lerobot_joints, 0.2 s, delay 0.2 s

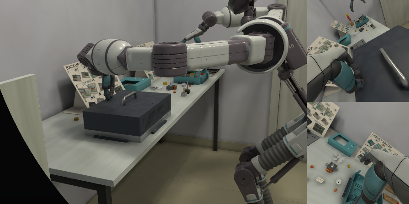R joints 61 105 -23 127 82 -56 38, 581 -464 1014, 0 0 -100, 100 0 0, 119, tips 21 -28 143, 30 144 145, 6 145 145. L joints 126 62 -95 85 127 -68 -67, 761 352 918, 2 -5 -100, -15 99 -5, 6, tips 26 -40 153, 25 -78 154, 9 -56 79. Torso joints 339. Base. Camera -31 1628 1325, 38 -88 -29, -92 -39 -4
{"right_j1.pos": 61.0, "right_j2.pos": 104.8, "right_j3.pos": -22.9, "right_j4.pos": 127.2, "right_j5.pos": 81.9, "right_j6.pos": -55.6, "right_j7.pos": 37.9, "right_grip.pos": 100, "right_thumb_x.pos": 21.4, "right_thumb_y.pos": -28.3, "right_thumb_z.pos": 143.1, "right_index_x.pos": 30.5, "right_index_y.pos": 143.9, "right_index_z.pos": 144.8, "right_middle_x.pos": 6.2, "right_middle_y.pos": 144.8, "right_middle_z.pos": 145.1, "left_j1.pos": 125.8, "left_j2.pos": 62.4, "left_j3.pos": -94.7, "left_j4.pos": 85.4, "left_j5.pos": 127.1, "left_j6.pos": -68.2, "left_j7.pos": -66.6, "left_grip.pos": 5, "left_thumb_x.pos": 25.6, "left_thumb_y.pos": -40.1, "left_thumb_z.pos": 152.8, "left_index_x.pos": 25.1, "left_index_y.pos": -78.1, "left_index_z.pos": 154.3, "left_middle_x.pos": 9.0, "left_middle_y.pos": -55.8, "left_middle_z.pos": 78.9, "t1.pos": 339.0, "forward.pos": 0.0, "left.pos": 0.0, "turn_left.pos": 0.0}

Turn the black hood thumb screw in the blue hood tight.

{"right_j1.pos": 60.8, "right_j2.pos": 104.5, "right_j3.pos": -22.7, "right_j4.pos": 127.1, "right_j5.pos": 81.8, "right_j6.pos": -55.7, "right_j7.pos": 37.9, "right_grip.pos": 100, "right_thumb_x.pos": 21.8, "right_thumb_y.pos": -28.4, "right_thumb_z.pos": 143.2, "right_index_x.pos": 30.5, "right_index_y.pos": 143.9, "right_index_z.pos": 144.9, "right_middle_x.pos": 6.2, "right_middle_y.pos": 144.2, "right_middle_z.pos": 145.8, "left_j1.pos": 125.4, "left_j2.pos": 57.6, "left_j3.pos": -94.2, "left_j4.pos": 78.0, "left_j5.pos": 130.5, "left_j6.pos": -79.6, "left_j7.pos": -80.9, "left_grip.pos": 0, "left_thumb_x.pos": 24.1, "left_thumb_y.pos": -63.8, "left_thumb_z.pos": 144.5, "left_index_x.pos": 27.6, "left_index_y.pos": -56.1, "left_index_z.pos": 146.2, "left_middle_x.pos": 9.0, "left_middle_y.pos": -55.9, "left_middle_z.pos": 78.9, "t1.pos": 339.1, "forward.pos": -0.1, "left.pos": 0.0, "turn_left.pos": 0.0}
